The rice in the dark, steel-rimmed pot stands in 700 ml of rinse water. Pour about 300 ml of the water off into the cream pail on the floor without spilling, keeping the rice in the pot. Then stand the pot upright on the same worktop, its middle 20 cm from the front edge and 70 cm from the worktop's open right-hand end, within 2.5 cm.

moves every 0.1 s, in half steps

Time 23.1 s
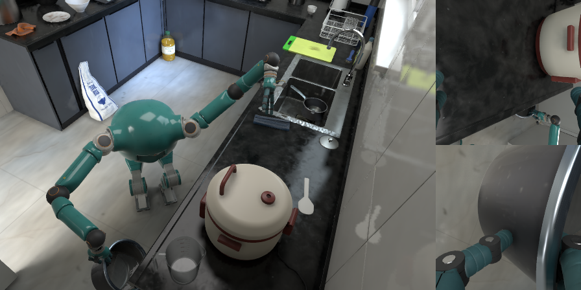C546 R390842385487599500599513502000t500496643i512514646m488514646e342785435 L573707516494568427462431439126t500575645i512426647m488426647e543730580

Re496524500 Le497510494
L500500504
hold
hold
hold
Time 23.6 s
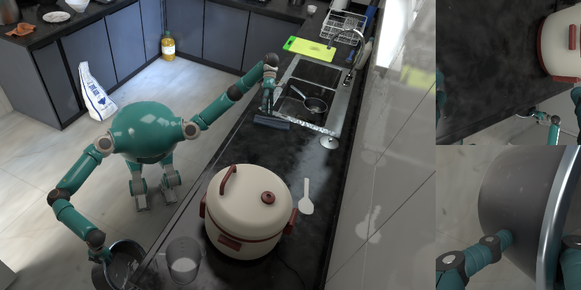C546 R390843386487599500599513503000t500496643i512514646m488514646e341788435 L573708516494568427461431439126t500575645i512426647m488426647e542731579

hold
hold
hold
hold
Rt500519489
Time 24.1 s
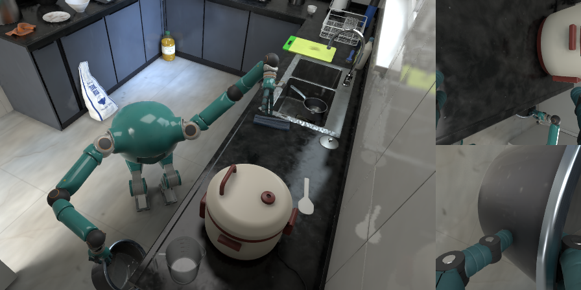C546 R390843386487599500599513503000t500496643i512514646m488514646e341788435 L573708516494568427461431439126t500575645i512426647m488426647e542731579

hold
hold
hold
hold
hold
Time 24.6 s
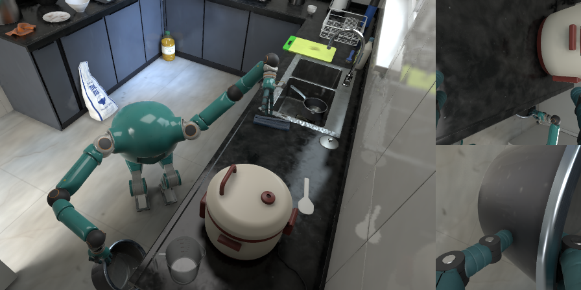C546 R390843386487599500599513503000t500496643i512514646m488514646e341788435 L573708516494568427461431439126t500575645i512426647m488426647e542731579

hold
hold
R504490500498500496500
R508488501498500500500
R514488501500500504500
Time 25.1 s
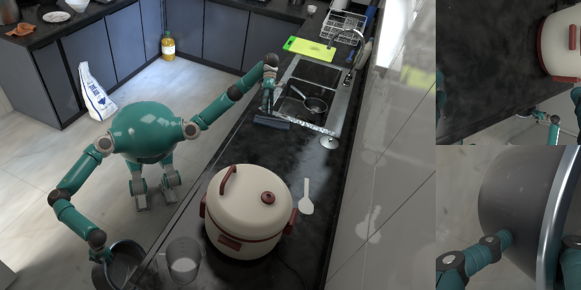C546 R390843386486599499599514503000t500496643i512514646m488514646e342788434 L573708516494568427461431439126t500575645i512426647m488426647e543731579

R518490502499502506500
R520490502499502506500
R520488500499500506500
R516490501500500504500
R510490501500500502500e517492492
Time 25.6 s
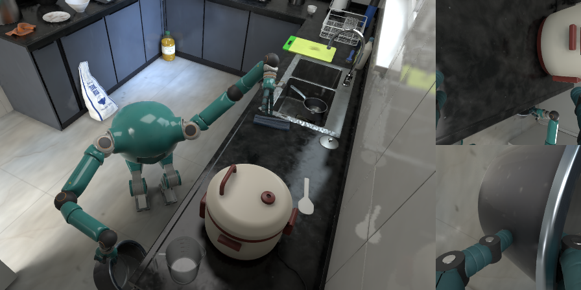C546 R395842386475597499597525502000t500496643i512514646m488514646e351789431 L573708516494568427461431439126t500575645i512426647m488426647e543731579

R506492501e507490495
Re502492498
Rt500518490i500480489m500478488
R500490502498500496500
hold
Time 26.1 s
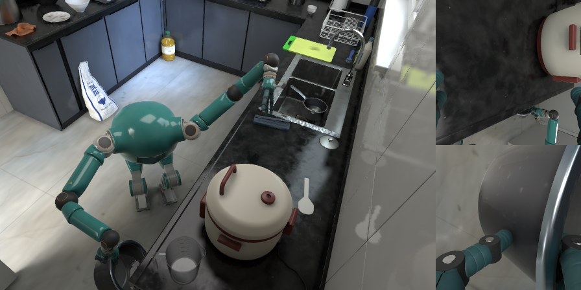C546 R396842386473596499596527502000t500496643i512514645m488514645e352788431 L573708516494568427461431439126t500575645i512426647m488426647e542731579

hold
hold
hold
R500492500
R498494502
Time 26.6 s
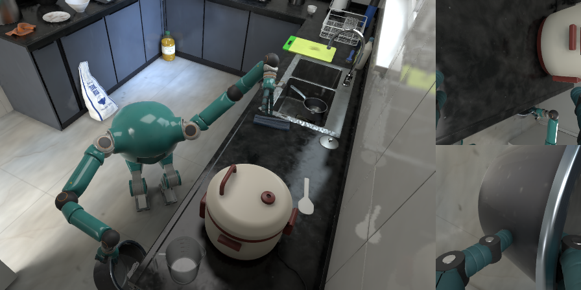C546 R396842386473596499596527502000t500496643i512514645m488514645e352788431 L573708516494568427461431439126t500575645i512426647m488426647e542731579

hold
hold
hold
hold
hold
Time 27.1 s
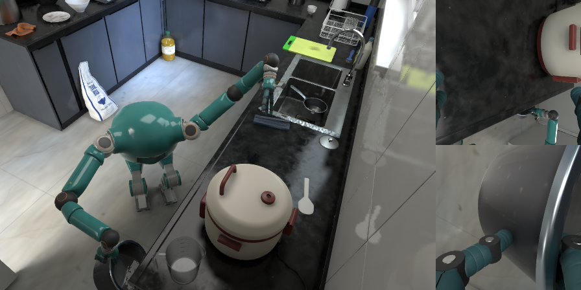C546 R395842386473596499596527502000t500496643i512514645m488514645e351788431 L573708516494568427461431439126t500575645i512426647m488426647e542731579

hold
hold
hold
hold
hold
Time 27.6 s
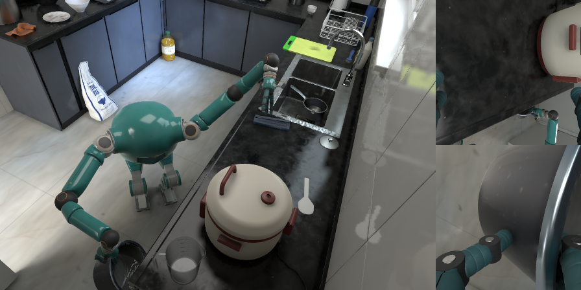C546 R395842386473596499596527502000t500496643i512514645m488514645e351788431 L573708516494568427461431439126t500575645i512426647m488426647e542731579

hold
hold
hold
Rt500517491i500479489m500477488
hold
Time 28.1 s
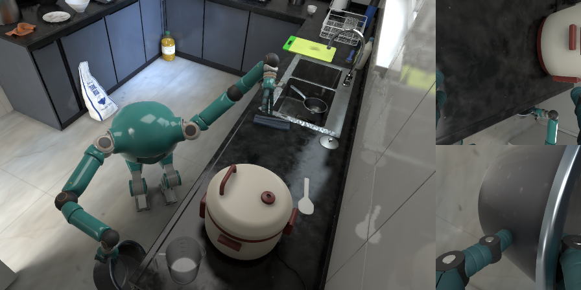C546 R395842386473596499596527502000t500496643i512514645m488514645e351788431 L573708516494568427461431439126t500575645i512426647m488426647e542731579

hold
hold
R504490500500500496500
R506490501500500498500
R510490501500500500500e511490495
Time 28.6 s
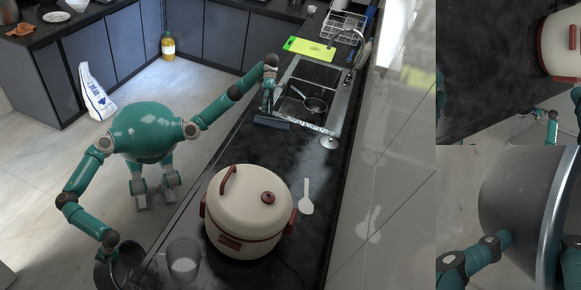C546 R395842386472596499596528502000t500496643i512514645m488514645e352788431 L573708516494568427461431439126t500575645i512426647m488426647e542731579

R514490501500500500500e519490492
R518488502500500502500e521486492
R518486502500500504500e525484490
R520488502500500504500e529486491
R520488502499500506500e533490491
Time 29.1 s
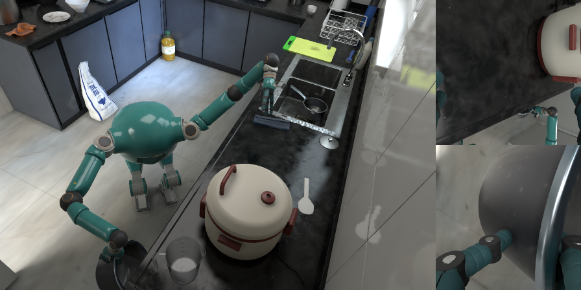C546 R400841386465594499594535502000t500496643i512514645m488514645e359785429 L573708516494568427461431439126t500575645i512426647m488426647e543731579

R520488502499500506500e533488491
R522490500499500506500e535486491
R522490502499500506500e535486493
R520488502499500506500e533488495 L500500504498500500500
R520488502499500506500e533488495
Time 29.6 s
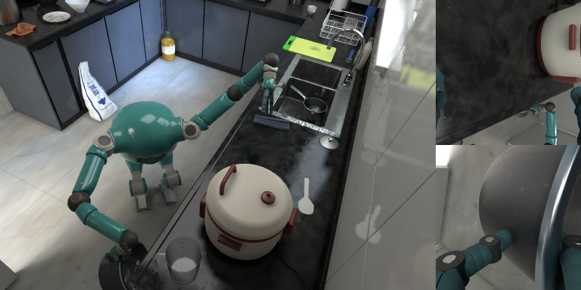C546 R405840386456590499590544502000t500496643i512514645m488514645e369782427 L573708516494568427461431439126t500575645i512426647m488426647e543732579

R518490502499500506500e533488495
R516492501497500506500e528488497
R512492501498500504500e522488498
R510492501e516488498
R506492501500500500500e512488497
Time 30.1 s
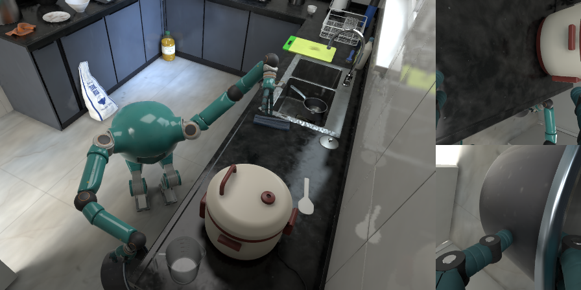C546 R409840386449586498586551501000t500497643i512514645m488514645e376780427 L573708516494568426461431439126t500575645i512426647m488426647e543732580

Re504492496
Rt500516492m500477487
hold
L500498502
hold
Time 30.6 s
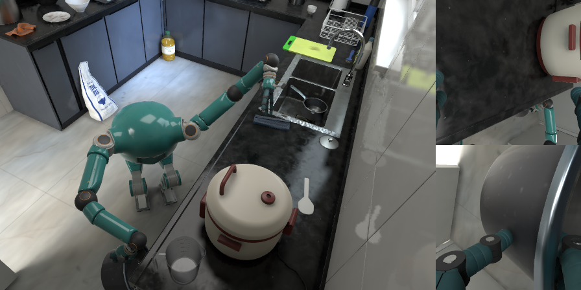C546 R409840386449586498586551501000t500497644i512514645m488514645e376779427 L573708516494568427461431439126t500575645i512426647m488426647e543732579

R502494500
hold
hold
hold
hold
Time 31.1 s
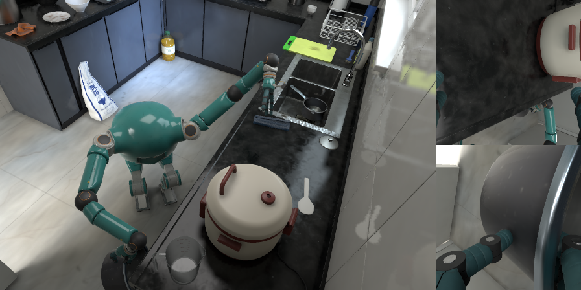C546 R409840386449586498586551501000t500497644i512514645m488514645e376779427 L573708516494568427461431439126t500575645i512426647m488426647e543732579

hold
R504494500500500500500e506494501
R508494501500500502500e516490500
R512492501500500502500e518488500
R512492501500500504500e522490500
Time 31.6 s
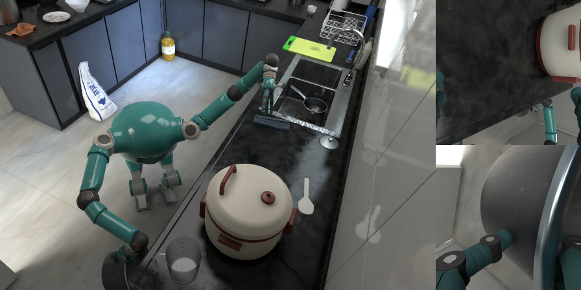C546 R410840386447585499585553501000t500497644i512514645m488514645e379778427 L573708516494568426461431439126t500575645i512426647m488426647e543732579

R510492501500500504500e522490500
R508494503500500502500e516490500
Re508492501
hold
hold
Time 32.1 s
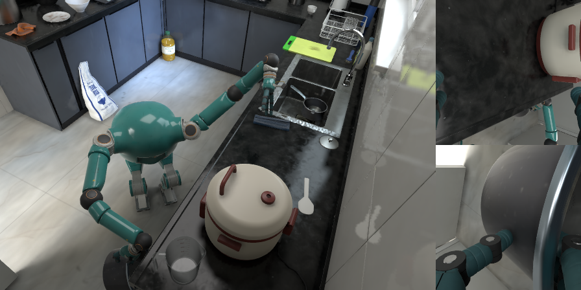C546 R411840386444583499583556501000t500497644i512514645m488514645e383777427 L573708516494568427461431439126t500575645i512426647m488426647e543732579

R502492500
hold
hold
hold
hold
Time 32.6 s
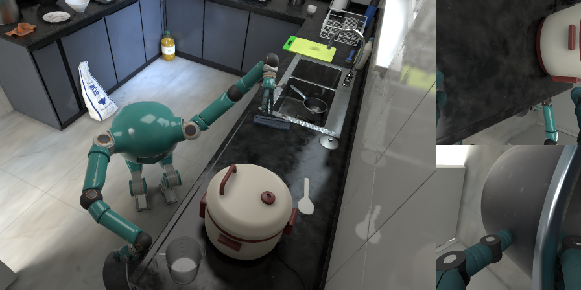C546 R411840386444583499583556501000t500497644i512514645m488514645e383777427 L573708516494568427461431439126t500575645i512426647m488426647e543732579

hold
hold
R502494500500500500500e504492500
R504494500e510490499
R506494501500500500500t500515492i500478488m500476486e512492499
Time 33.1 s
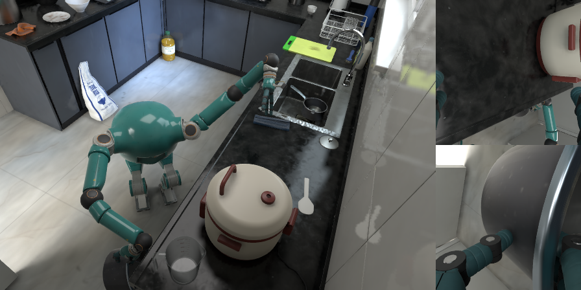C546 R411840386444583499583556501000t500497644i512514645m488514645e383776427 L573708516494568427461431439126t500575645i512426647m488426647e543732579

R506494501e512492499
R506494501500500500500e512494499
R504494500e508496499
Re506498501
R502492502498500500500
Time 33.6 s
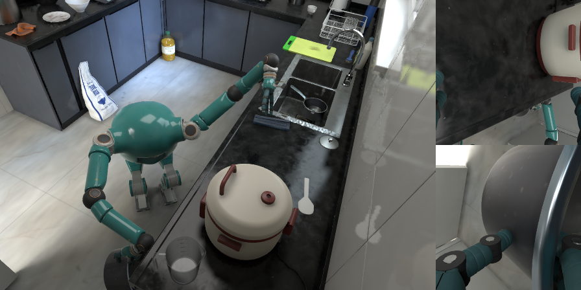C546 R412840386443582499582557501000t500497644i512514645m488514645e386775428 L573708516494568427461431439126t500575645i512426647m488426647e543732579

hold
R502494500
hold
hold
hold
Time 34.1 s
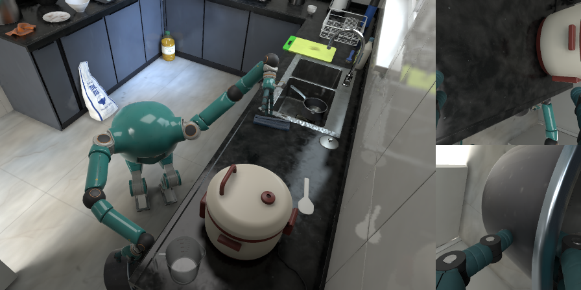C546 R412840386442582498582558501000t500497644i512514645m488514645e386775428 L573708516494568427461431439126t500575645i512426647m488426647e543732579

hold
hold
hold
hold
hold
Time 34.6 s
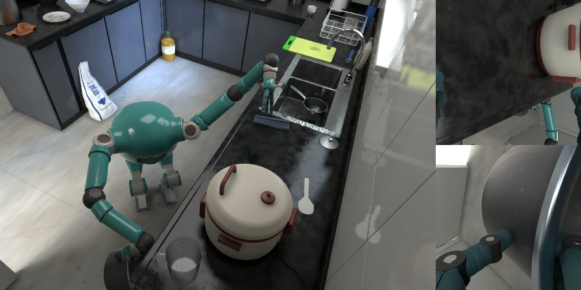C546 R412840386442582498582558501000t500497644i512514645m488514645e386775428 L573708516494568427461431439126t500575645i512426647m488426647e543732579

R494494499501500494500
R486494501501498490500
R474494500501500484500
R466494499500500478500
R458496498500500474500
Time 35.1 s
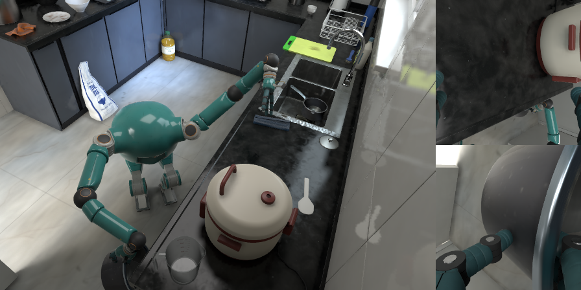C546 R407840386451587499587549501000t500497644i512514645m488514645e374774427 L573708516494568427461431439126t500575645i512426647m488426647e543732579

R458498500500500474500
R458498500500500476500e425488507
R460500498500500476500e429488511
R470498499500500480500
R480496500501500486500
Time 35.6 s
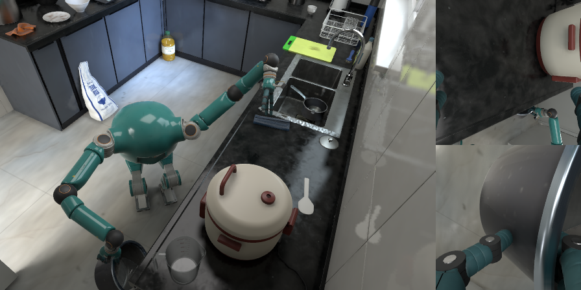C546 R396842386470595498595530501000t500496644i512514645m488513645e354772429 L573708516494568426461431439126t500575645i512426647m488426647e543732579

R492496499
R498494500501500494500
hold
hold
hold
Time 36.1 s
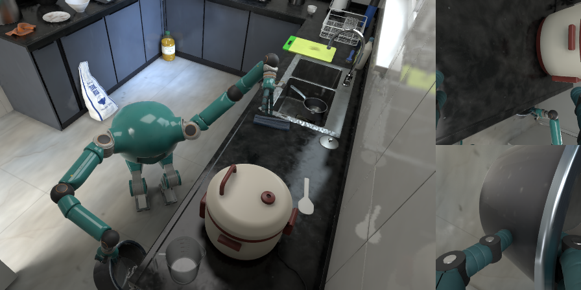C546 R395842386472596499596528502000t500496644i512514645m488514645e352772430 L573708516494568426461431439126t500575645i512426647m488426647e543732579

R502494500
hold
hold
hold
hold
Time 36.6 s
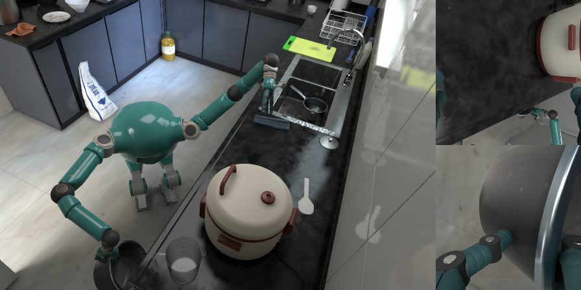C546 R395842386472596499596528502000t500496644i512514645m488513645e352772430 L573708516494568427461431439126t500575645i512426647m488426647e543732579

hold
hold
R500488502 L500494502
R500478502e498498504 L500486504e500486504
R500468500e497494506 L497476506e501478508
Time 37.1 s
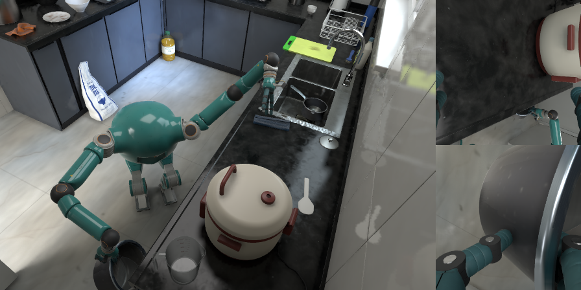C546 R395840386472596499596528502000t500496644i512514645m488513645e352772430 L573706516494568427461431439126t500575645i512426647m488426647e542730579

R502460500e501484508 L499468506e501468510
R502456502498500496500e501476510 L500462502e501460508
R500446500e501466512 L500454502e499452508
R500440500e503462512 L500446504e495446506
R502438500e505462511 L500444502498500500500e493444505
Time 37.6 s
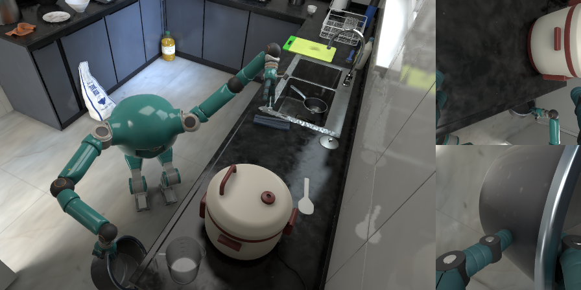C546 R395828386472596498596528501000t500496644i512514645m488513645e353764433 L572694518494568427461431439126t500575645i512426647m488426647e542718581

R502444502e505462511 L500450502e495448506
R500454502e505462511 L500460502e499458510
R500456500e505464511 L502462502e501460510
R502452500e507462511 L502460500e501458508
R502450500e505460511 L500458500e499456506
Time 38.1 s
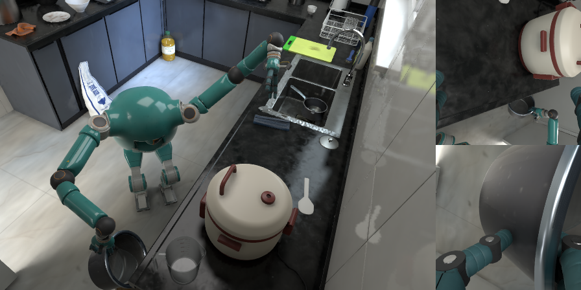C546 R395816386472596499596528501000t500496644i512513645m488514645e355754436 L572683517494567426461430440126t500575645i512426647m488426647e541705584

R500452500e505462509 L500458502e498456504
R502456500e505464509 L500460502e498458504
R500456500e503464508 L500462500e499460506
R502454502e505464509 L500460500e498458504
R500456502e505464509 L502462502e498458504
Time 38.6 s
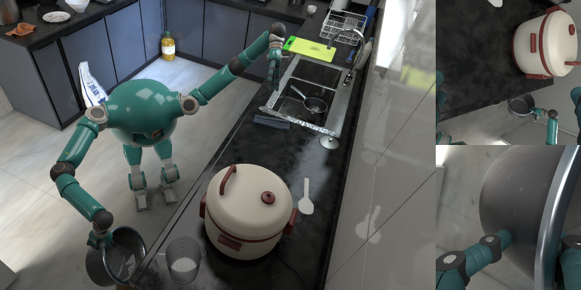C546 R395804386472596498596528501000t500496644i512514645m488513645e357744438 L572670517494567426461430440126t500575645i512426647m488426647e541692585

R500454500e503464506 L502460502e498458504
R502452500e505462507 L500458500e496454502
R502452500e505462507 L500458500e496454502
R500452500e503462506 L500458502e496456502
R502454502e503466506 L500460502e496458502
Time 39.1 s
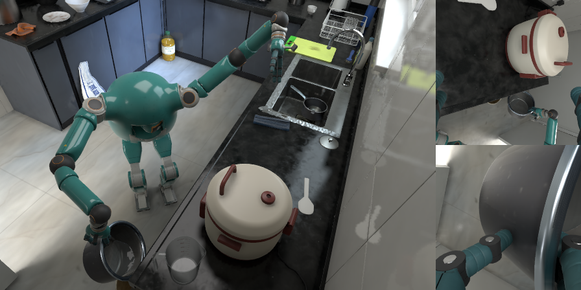C546 R395792386472596498596528502000t500496644i512514645m488513645e359735440 L572659517494567426461430440126t500575645i512426647m488426647e540680585

R500456502e503466506 L502462500e496458502
R500454500e505464507 L502460500e496456500
R500452500e505464507 L500456502e496454500
R502450502e505462507 L500456502e496452500
R500452502e505462507 L500458502e496456502
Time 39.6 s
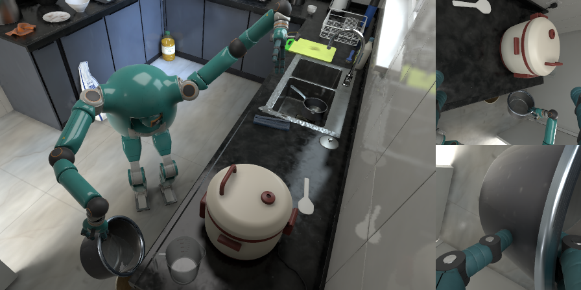C546 R395781386472596498596528501000t500496644i512513645m488514645e361725442 L573647517494567426461430440126t500575645i512426647m488426647e539668586

R502456502e507466507 L500462500e498458504
R500464500e509468507 L502468500e501464508
R500472502500500496500e509474507 L502478500e505474509
R502482502e506490505 L502488500502500500500e502484502
R502492502 L500496498
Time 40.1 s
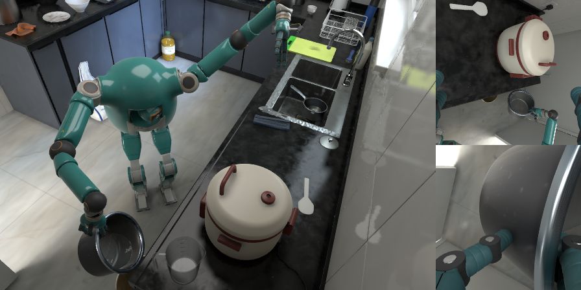C546 R395774386473596499596527501000t500496644i512514645m488513645e363719444 L573640517494568427461431439126t500575645i512426647m488426647e539659587

hold
hold
Ri500477487
hold
hold
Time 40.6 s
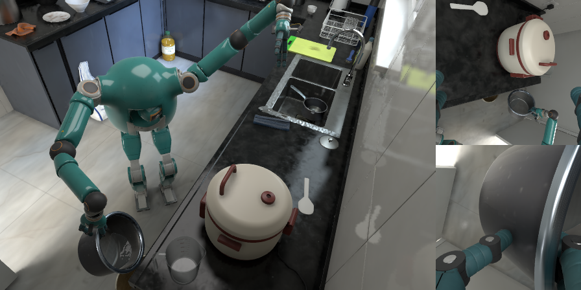C546 R395774386473596499596527502000t500496644i512513645m488513645e363719444 L573640516494568427461431439126t500575645i512426647m488426647e539659587

hold
hold
hold
hold
hold
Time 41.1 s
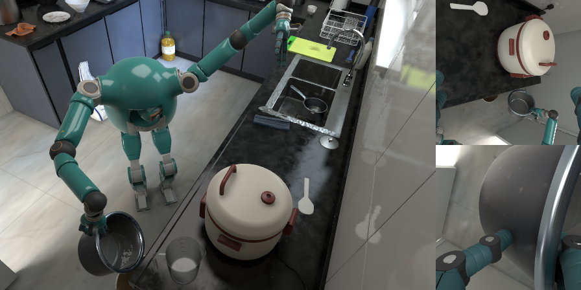C546 R395774386473596499596527502000t500496644i512513645m488513645e363719444 L573640516494568427461431439126t500575645i512426647m488426647e539659587

hold
R509492509
R516488518500500496500
R523478534501500494500
R526462549501500492500e476492498
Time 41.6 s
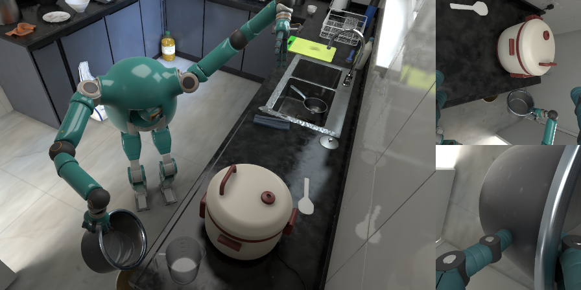C546 R398773390473596499596527501000t500496644i512513645m488513645e362720444 L573640516494568427461431439126t500575645i512426647m488426647e539659587

R520448562501500488500e456468498
R514438570501500484500e440448500
R507432575502500480500e431436506
R505432575502500476500e431442512
R503434575503500472500e434460516
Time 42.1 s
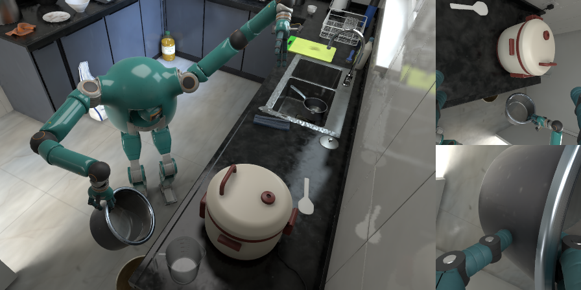C546 R402760407483598499598517502000t500496644i512513645m488513645e346708445 L573640516494568427461431439126t500575645i512426647m488426647e539659587

R507436573503500468500e434476522
R512438569503502466500e442480523
R516440568501502464500e443480525 L502500502
R520446566501502464500e447482525
R526446565502502462500
